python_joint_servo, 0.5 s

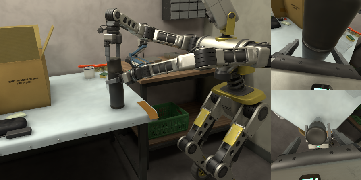R joints 107 29 -79 53 89 -110 74, 569 -251 281, 8 0 -100, -74 -67 -5, 110. L joints 95 -8 -112 63 12 -12 97, 571 -255 163, 53 -79 -29, -83 -56 0, 110. Torso joints 289. Camera 974 788 500, -42 -84 -34, -88 46 -5
right.servo_j([1.861, 0.504, -1.386, 0.933, 1.549, -1.916, 1.283])
right.gripper.move(0.110)
left.servo_j([1.653, -0.148, -1.959, 1.108, 0.201, -0.207, 1.693])
left.gripper.move(0.110)
torso.move(0.289)

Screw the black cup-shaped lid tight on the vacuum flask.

right.servo_j([2.035, 0.598, -1.487, 1.123, 1.655, -1.876, 1.384])
left.servo_j([1.696, 0.157, -1.910, 1.616, 0.126, -0.433, 1.696])
